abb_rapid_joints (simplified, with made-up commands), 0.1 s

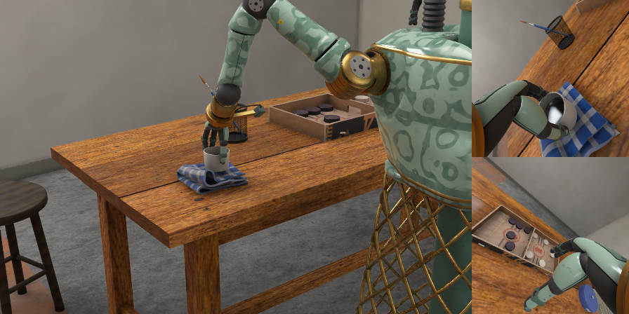R joints 154 64 67 109 97 92 -130, 369 -260 325, 0 0 -100, 98 -17 0, 81, tips 13 -10 103, 18 89 104, 3 90 105. L joints 146 32 -33 118 -63 25 21, 357 354 68, 0 0 -100, -100 0 0, 55, tips 13 -10 105, 17 -80 107, 3 -75 105. Torso joints 580. Camera -924 923 580, 84 -41 -35, -44 -90 -2
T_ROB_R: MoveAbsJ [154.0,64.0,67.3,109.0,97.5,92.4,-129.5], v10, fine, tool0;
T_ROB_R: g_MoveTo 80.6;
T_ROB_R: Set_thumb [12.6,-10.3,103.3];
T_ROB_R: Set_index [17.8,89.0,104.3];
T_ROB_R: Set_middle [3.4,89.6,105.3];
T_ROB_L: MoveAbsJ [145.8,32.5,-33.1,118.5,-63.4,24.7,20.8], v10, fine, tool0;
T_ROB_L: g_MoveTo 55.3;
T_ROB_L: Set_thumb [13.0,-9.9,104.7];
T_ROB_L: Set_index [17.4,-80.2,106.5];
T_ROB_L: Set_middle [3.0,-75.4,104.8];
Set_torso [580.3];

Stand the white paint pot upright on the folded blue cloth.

T_ROB_R: MoveAbsJ [154.1,64.0,67.4,109.1,97.5,92.5,-129.5], v10, fine, tool0;
T_ROB_L: MoveAbsJ [141.7,32.8,-32.0,117.5,-60.4,27.2,18.4], v200, fine, tool0;
T_ROB_L: g_MoveTo 40.6;
T_ROB_L: Set_thumb [13.5,-22.1,103.3];
T_ROB_L: Set_index [17.3,-76.6,107.2];
T_ROB_L: Set_middle [3.4,-67.7,104.2];
